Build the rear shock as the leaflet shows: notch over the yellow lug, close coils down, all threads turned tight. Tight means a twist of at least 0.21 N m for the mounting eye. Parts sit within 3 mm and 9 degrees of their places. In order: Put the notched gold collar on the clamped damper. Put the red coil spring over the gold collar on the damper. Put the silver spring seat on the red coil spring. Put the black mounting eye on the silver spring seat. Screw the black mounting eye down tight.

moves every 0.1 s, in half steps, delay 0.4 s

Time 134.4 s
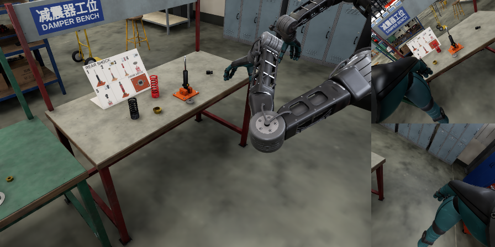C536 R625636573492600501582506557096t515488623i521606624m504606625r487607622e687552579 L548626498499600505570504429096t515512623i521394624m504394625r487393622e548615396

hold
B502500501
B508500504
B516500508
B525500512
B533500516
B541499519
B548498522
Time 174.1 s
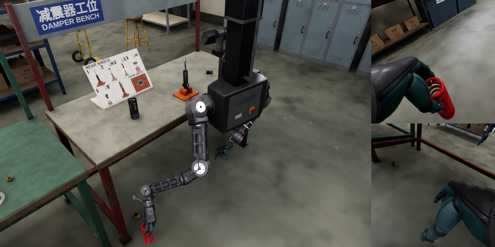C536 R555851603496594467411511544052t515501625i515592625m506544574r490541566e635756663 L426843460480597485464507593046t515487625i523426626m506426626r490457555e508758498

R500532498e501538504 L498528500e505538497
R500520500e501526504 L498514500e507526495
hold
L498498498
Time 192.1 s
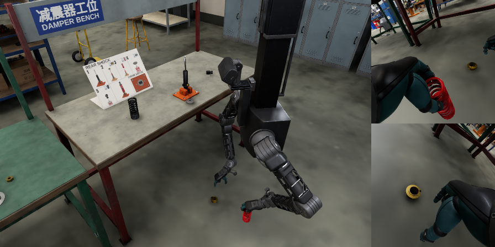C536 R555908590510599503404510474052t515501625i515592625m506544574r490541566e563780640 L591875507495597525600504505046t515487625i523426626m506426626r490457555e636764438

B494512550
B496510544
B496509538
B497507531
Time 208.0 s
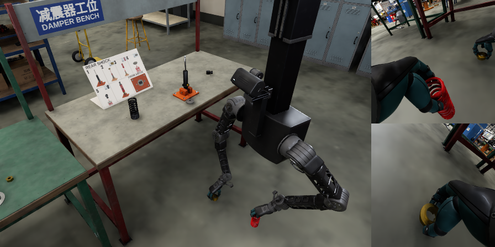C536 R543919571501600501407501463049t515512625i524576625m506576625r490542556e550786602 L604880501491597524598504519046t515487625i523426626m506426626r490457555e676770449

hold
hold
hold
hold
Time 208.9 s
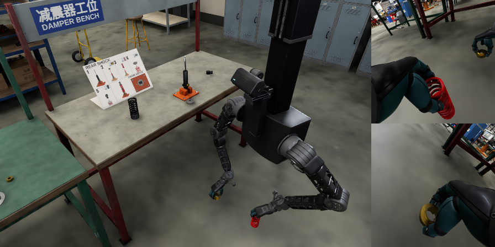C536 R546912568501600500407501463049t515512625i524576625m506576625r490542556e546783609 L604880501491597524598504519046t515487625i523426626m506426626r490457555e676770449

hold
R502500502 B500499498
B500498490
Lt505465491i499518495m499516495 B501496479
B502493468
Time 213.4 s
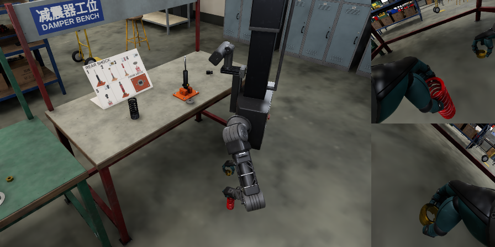C536 R576902621501600500412501548049t515513625i524576626m506576626r490543556e609773647 L563870533513597522577504437046t516487625i525426625m506427626r490457555e568759445

R500456500e500456500 L500456500e500456498
R500456500e502456502 L500454500e498456498
R500458500e500458500 L500456500e500456498
R500458500e500458500 L500456500e500456498
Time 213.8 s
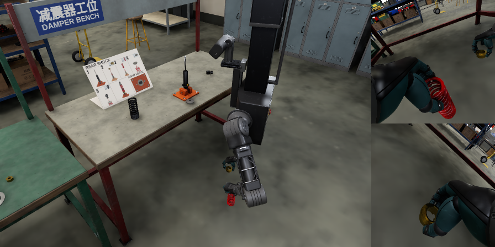C536 R576892621501600500412501548049t515513625i524576626m506576626r490543556e609763648 L563859533513597522577504437046t516487625i525426625m506427626r490457555e568750444

R500458500e500458498 L500456500e500458500
R500456500e500458500 L500454498e498456498
R500458500e500458500 L498456500e498456498
R498456500e500458502 L500454500e500456498
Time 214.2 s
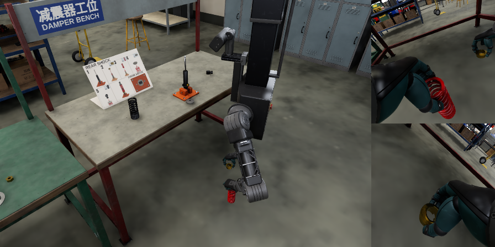C536 R576882621501600500412501548049t515513625i524576626m506576626r490543556e609754648 L563850533513597522577504437046t516487625i525426625m506427626r490457555e568741444

R500456500e500458500 L500456500e500456498
R500458500e500458500 L500456500e500456500
R500460500e500458498 L500458500e500458500
R500456500e502458502 L500454500e500456498
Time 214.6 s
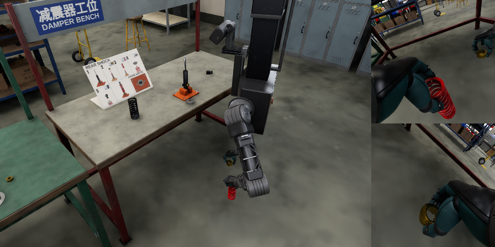C536 R576873621501600500412501548049t515513625i524576626m506576626r490543556e609745648 L563841533513597522577504437046t516487625i525426625m506427626r490457555e568732444

R500456500e502456502 L500454500e499456496
R500458500e500458500 L500456500e498456498
R500460500e498458498 L498456500e500456500
R500456500e500456502 L498454500e500454498
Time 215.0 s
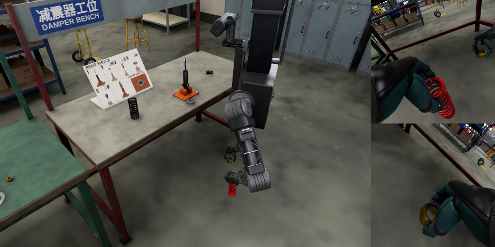C536 R576865621501600500412501548049t515513625i524576626m506576626r490543556e609736648 L563832533513597522577504437046t516487625i525426625m506427626r490457555e568723444

R500456500e500456502 L500454498t502465491i497518496e500456498
R500454500e502456502 L502454498e500456498
R500458500e500458500 L500456500e500456498
R500456500e500458502 L500454500e500456498
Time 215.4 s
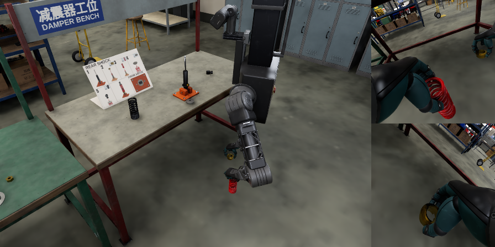C536 R576856621501600500412501548049t515513625i524576626m506576626r490543556e609727648 L563823533513597522577504437046t516487625i525426625m506427626r490457555e568714444

R498458500e500458500 L498456500e498458500
R500458502e500458500 L500456500e498456500
R500458500e500458500 L500456500e500458500
R500458500e500458500 L500456500e500456498
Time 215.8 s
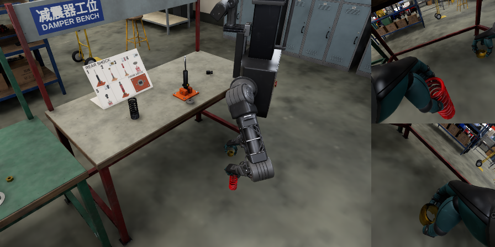C536 R576846621501600500412501548049t515513625i524576626m506576626r490543556e609718648 L563814533513597522577504437046t515487625i524426626m505427626r490457555e568704444

R500456500e500458502 L500454500e500456498
R500458500e500458500 L498456500e500458498
R500458500e500458500 L500456500e500458498
R500460500e500458498 L500458500e500458500
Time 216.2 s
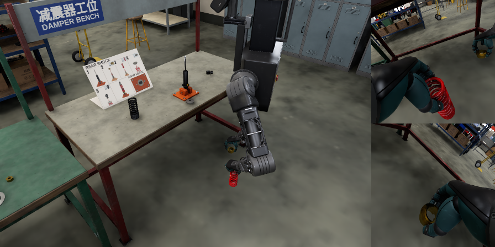C536 R576837621501600500412501548049t515513625i524576626m506576626r490543556e609709648 L563805533513597522577504437046t515487625i524426626m505427626r490457555e568696444

R500456500e500456500 L500454500e498456498
R500454500e500456502 L500454500e498454498
R500456500e500456502 L500454500e500456498
R500460500e500460498 L500458500e500458500
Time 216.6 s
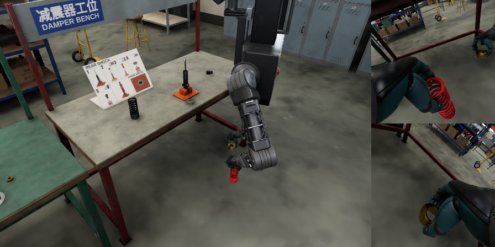C536 R576828621501600500412501548049t515513625i524576626m506576626r490543556e609700648 L563796533513597522577504437046t515487625i524426626m505427626r490457555e568687444

R500466500e499462494 L500464498e500460502
R500472500e495466489 L500470498e499466504
R498478500e497476494 L500476500e500474502
R498484498e498486498 L500482500e500486502
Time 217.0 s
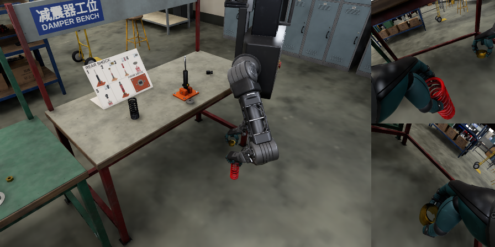C536 R576819621501600500412501548049t515513625i524576626m506576626r490543556e609691648 L563787533513597522577504437046t515487625i524426626m505427626r490457555e568678444

hold
hold
hold
hold
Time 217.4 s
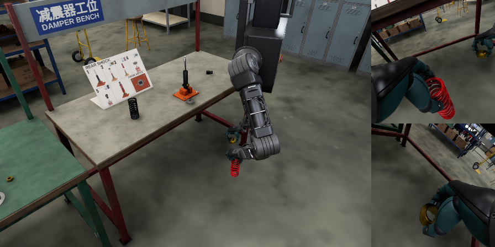C536 R576813620501600500412501548049t515513625i524576626m506576626r490543556e608684646 L563781533513597522577504437046t515487625i524426626m505427626r490457555e568671445

R500498502
R500492502 L500490500
R500480500t502516498m500492498e502480502 L500478500e500480498
R500464500e500464498 L500462500e500464500
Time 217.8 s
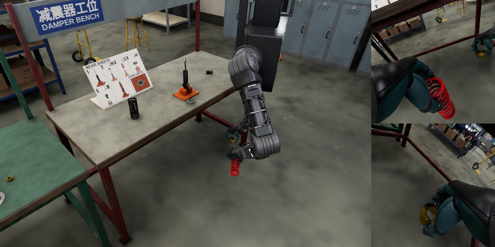C536 R576813620501600500412501548049t515513625i524576626m506576626r490543556e608683646 L563780533513597522577504437046t515487625i524426626m505427626r490457555e568670445

R500452498e502454500 L498450500e500452498
R500444498e505450511 L498442500e501450492
R500450500e503454508 L500448500e501452494
R500456502e501456504 L502454500e500456498
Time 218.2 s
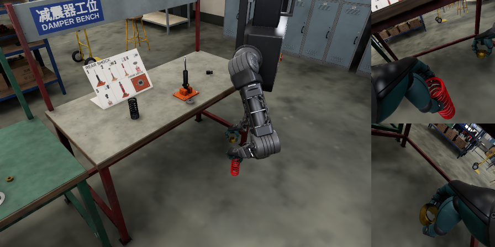C536 R576811621501600500412501548049t515513625i524576626m506576626r490543556e609682647 L563778533513597522577504437046t515487625i524426626m505427626r490457555e568668444

R500458500e500458502 L500456500i497519495m501515495e498458498
R500458500e500458500 L498456500e498458498
R500458500e500458500 L498458500e500458500
R500462500e499460496 L500460500e500460502
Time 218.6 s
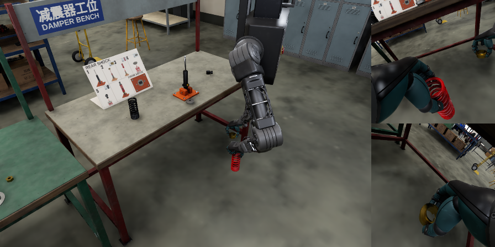C536 R576800621501600500412501548049t516513625i524576626m506576626r490543556e609672648 L563768533513597522577504437046t515487625i524426626m505427626r490457555e568658444

R500472500e496466487 L500470500e499466506
hold
hold
hold
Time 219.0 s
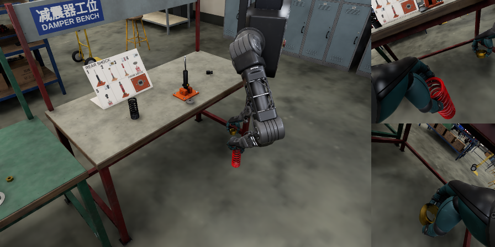C536 R576791621501600500412501548049t516513625i524576626m506576626r490543556e609663648 L562759533513597522577504437046t515487625i523426626m506426626r490457555e568649444

Rt500516498
hold
R498492500500502500500
R495472495500508500500
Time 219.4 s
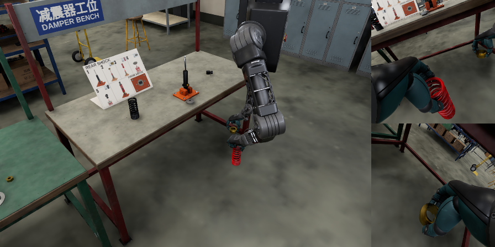C536 R576788620501600500412501548049t516513625i524576626m506576626r490543556e608659646 L562756533513597522577504437046t515487625i523426626m506426626r490457555e568645445

R491446491500516500500
R488424488500522500500
R484412488500524500500e518470545
R482406485500524500500e515470540
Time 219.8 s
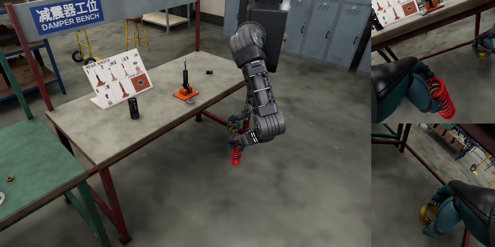C536 R576787620501600500413501549049t515513625i524576626m506576626r490543556e609658647 L562756533513597522577504437046t515487625i523426626m506426626r490457555e568645445

R482404485500522500500e515472534
R482404487500522500500e516474529
R479406489500522502500e513478526
R479406491500520502500
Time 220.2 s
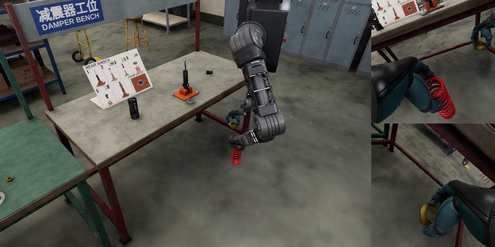C536 R574773618501600500421501561049t515513625i524576626m506576626r490543556e613653655 L563756533513597522577504437046t515487625i523426626m506426626r490457555e568645445

R476406497500518500500
R475406503500518500500
R473408508500518500500e499478522
R469410518500518500500
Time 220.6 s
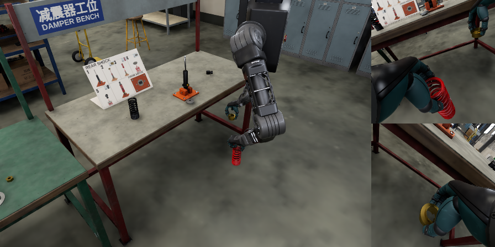C536 R569752616501600499432501573049t515513625i524576626m506576626r490543556e616647662 L563756533513597522577504437046t515487625i523426626m506426626r490457555e568645445

R464414525500518500500
R465428532500516500500
R467440534502514500500
R466446542502514500500
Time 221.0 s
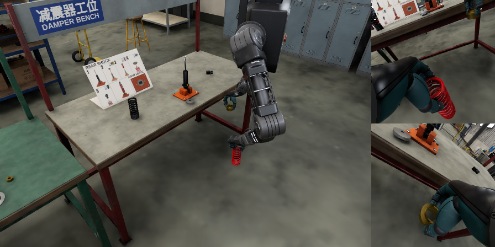C536 R564732616501600499443501582049t515513625i524576626m506576626r490543556e618643667 L563756533513597522577504437046t515487625i523426626m506426626r490457555e568645445

R463448551500514500500
R459452563500516500500e487464533
R456458573500516500500
R452464580500518500500
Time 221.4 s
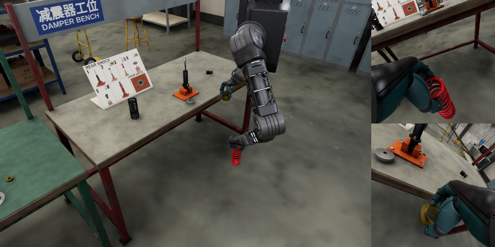C536 R557717622501600499453501588049t515513625i524576626m506576626r490543556e617638671 L563756533513597522577504437046t515487625i523426626m506426626r490457555e568645445

R454472582500518500500
R456480585500518502500
R458488587500518502500
R457494589502516500500
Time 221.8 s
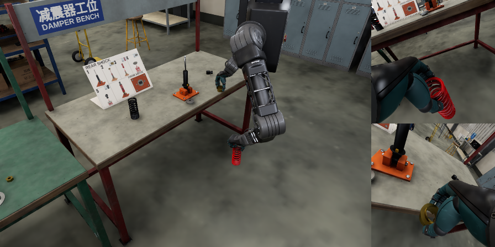C536 R549707635501600499463501593049t515513625i524576626m506576626r490543556e615631677 L562756533513597522577504437046t515487625i523426626m506426626r490457555e568645445

R457500589502516500500
R460506587500518500500
R462510588500518500500e481494507
R462516586500516500500
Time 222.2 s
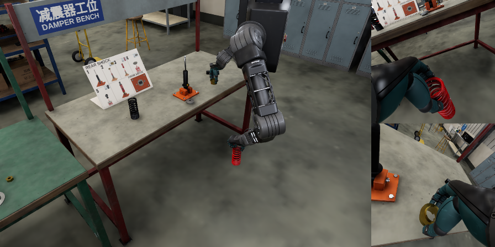C536 R540703653500600499476501597049t515513625i524576626m506576626r490543556e614624682 L563756533513597522577504437046t515487625i523426626m506426626r490457555e568645445

R464522582500516502500
R471528567500514502500
R479530550502510500500
R485532534502506500500
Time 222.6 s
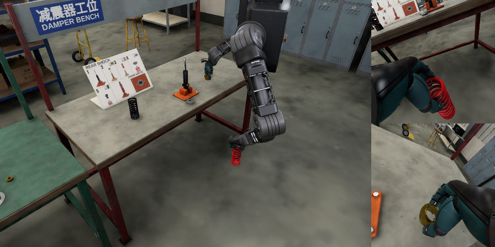C536 R531704672500600499489501599049t515513625i524576626m506576626r490543556e611622683 L563756533513597522577504437046t515487625i523426626m506426626r490457555e568645445

R491532523500504500500
R496520512
hold
hold
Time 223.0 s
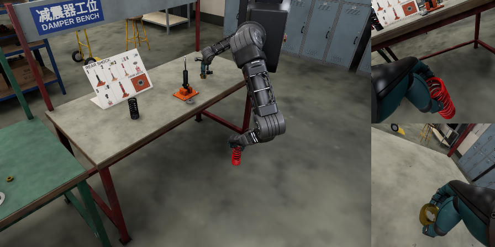C536 R525710687500600499499501600049t515513625i524576626m506576626r490543556e606625682 L562756533513597522577504437046t515487625i523426626m506426626r490457555e568645445

hold
hold
hold
R498498500
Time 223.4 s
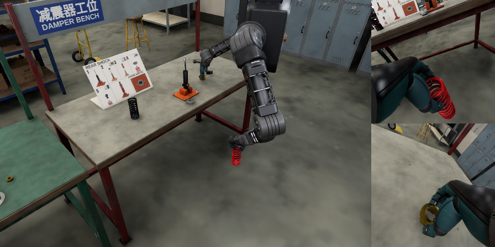C536 R524715690500600499501501600049t515513625i524576626m506576626r490543556e605628681 L562756533513597522577504437046t515487625i523426626m506426626r490457555e568645445

R496498499
hold
hold
hold
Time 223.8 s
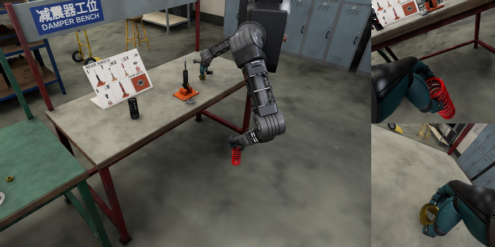C536 R524715690500600499500501600049t515513625i524576626m506576626r490543556e605628681 L562756533513597522577504437046t515487625i523426626m506426626r490457555e568645445

hold
Re510514489
Re519532476
Re523540469
Re523542467
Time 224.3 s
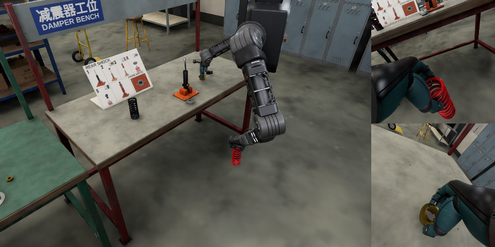C536 R523714690500600499500501600049t515513625i524576626m506576626r490543556e605628681 L563756533513597522577504437046t515487625i523426626m506426626r490457555e568645445

Re522544461
Re520546456
Re519548452
R502500502e516548446
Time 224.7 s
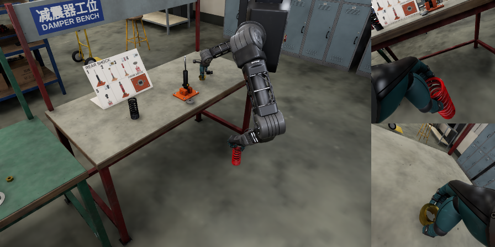C536 R523714690500600499500501600049t515513625i524576626m506576626r490543556e608633677 L563756533513597522577504437046t515487625i523426626m506426626r490457555e568645445

Re512548441
R500500500502500500500e509548437
Re503548434
Re498544429
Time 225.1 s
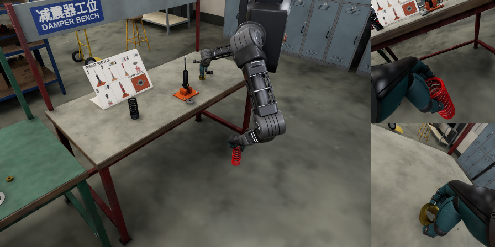C536 R523714690500600499500501600049t515513625i524576626m506576626r490543556e612643668 L562756533513597522577504437046t515487625i523426626m506426626r490457555e568645445

Re494540426
R502500500e490536428
Re492522453
hold
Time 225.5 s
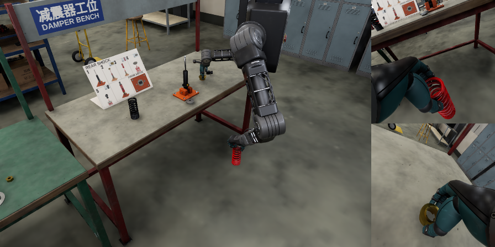C536 R523714690500600499500501600049t515513625i524576626m506576626r490543556e613653655 L563756533513597522577504437046t515487625i523426626m506426626r490457555e568645445

hold
hold
hold
R500516500500500502500
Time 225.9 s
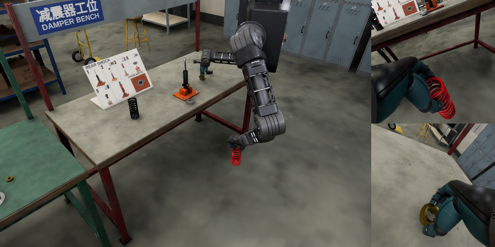C536 R523714690500600499500501600049t515513625i524576626m506576626r490543556e612660641 L563756533513597522577504437046t515487625i523426626m506426626r490457555e568645445

R500532500499500504500
R502534500
R500526500497500504500
R500518500
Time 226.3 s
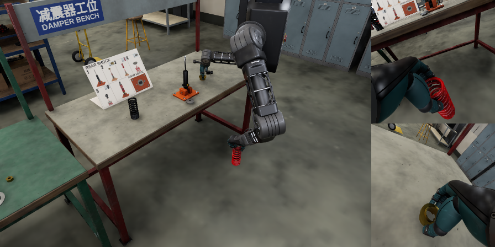C536 R523715690500600499500501600049t515513625i524576626m506576626r490543556e612660641 L562756533513597522577504437046t515487625i523426626m506426626r490457555e568645445

R500514500
hold
hold
hold
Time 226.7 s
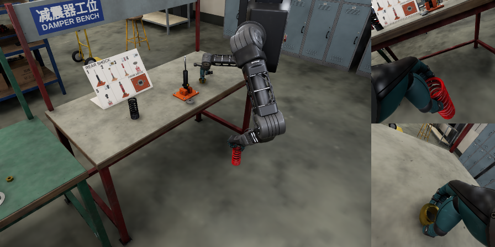C536 R523721690497600498500502600049t515513625i524576626m506576626r490543556e612661640 L562756533513597522577504437046t515487625i523426626m506426626r490457555e568645445

R500500500t500508499i499496499m500496499
Rt500501500i500499500m500499500
Rt500498500i500502500m500502500
Rt500496500i500504500m500504500
Rt500491500i500512500m500513500r500499502
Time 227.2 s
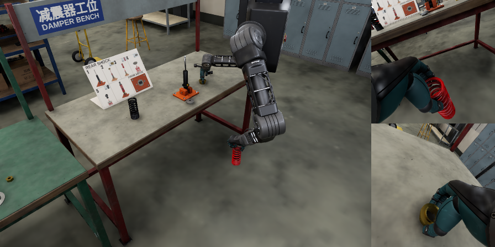C536 R523723690497600498500502600049t515512625i523577625m506576625r490543556e611661639 L562756533513597522577504437046t515487625i523426626m506426626r490457555e568645445

Rt500487500i500516500m500516500r500498506
Rt500492500i500512500m500512500r500497507
Rr500498506
Rt500501500r500499504
Rr500500503
R500496500500498500500t500500499i500501500
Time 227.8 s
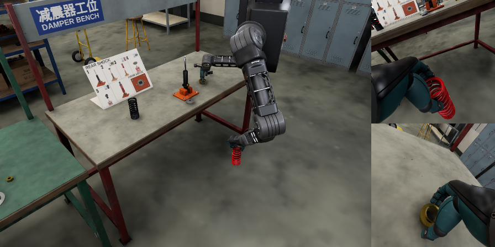C536 R523723690497600498500502600071t515503625i524588626m506588626r490542558e611661639 L562756533513597522577504437046t515487625i523426626m506426626r490457555e568645445

R500476502499488504500t500505500i500498500m500497499
R499454504501478508500t500501500i500498500m500499500
R501442508501470510500t500507501i500496500m500496500r500500499
R501440508498464512500t500499500i500500499m500501500r500500501
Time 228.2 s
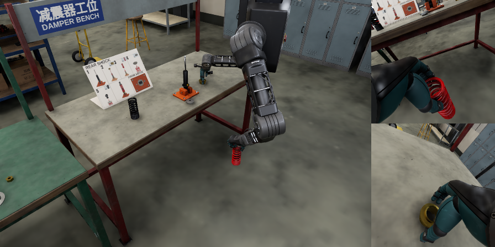C536 R523723690497600498500502600079t515500625i524594626m506593626r490540565e611661639 L562756533513597522577504437046t515487625i523426626m506426626r490457555e568645445

R500438512496454516500i500501500m500501500r500500501e564454551
R500440514496446518500r500500501
R500448516493438519500
R498458516489436519500
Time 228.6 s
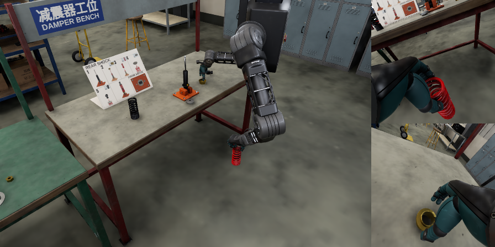C536 R523715691493600497486502599074t515503625i524592626m506591625r490540566e618658642 L563756533513597522577504437046t515487625i523426626m506426626r490457555e568645445

R498472516488440516500
R496482516488446514500 Li498518496m500516495
R498492518488450512500e491414576
R498500518486454510500e481446552
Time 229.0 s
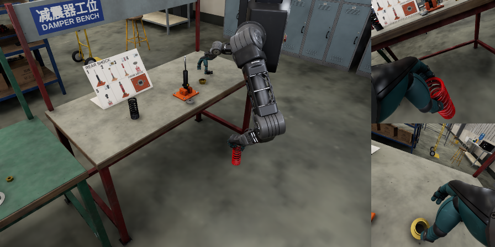C536 R523703693484598489449501586076t515502624i524593626m506592625r490540567e631646654 L563756533513597522577504437046t515487625i523426626m506426626r490457555e568645445

R497504520487456508500e470486526
R496510518487452508500e459522506
R494518515483446506500
R492526511481442505500
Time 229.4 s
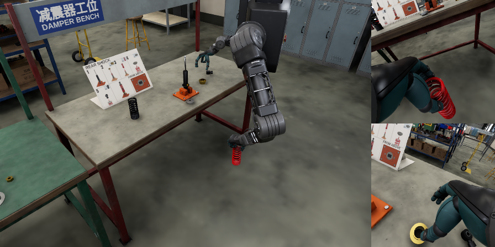C536 R522699695483595473418502558076t515502624i524593626m506592625r490540567e634628671 L563756533513597522577504437046t515487625i523426626m506426626r490457555e568645445

R491530509481440505500
R491538507483444504500e372544492
R492540503486454500500e374528492
R495538495490464497500
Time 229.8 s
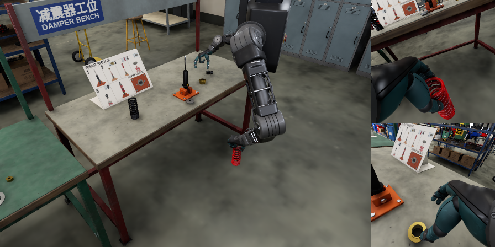C536 R522701698491590457403502525076t515502624i524593626m506592625r490540567e625630674 L563756533513597522577504437046t515487625i523426626m506426626r490457555e568645445

R500522498496480497500
R502508500
hold
hold
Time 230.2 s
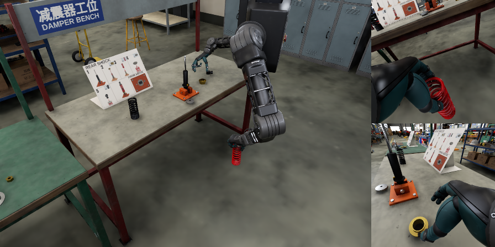C536 R521708699507583445401499486076t515502624i524593626m506592625r490540567e600639673 L562756533513597522577504437046t515487625i523426626m506426626r490457555e568645445

R502520488
R505538477
R509550467500500498500
R508548469t500505500i500496500m500495500
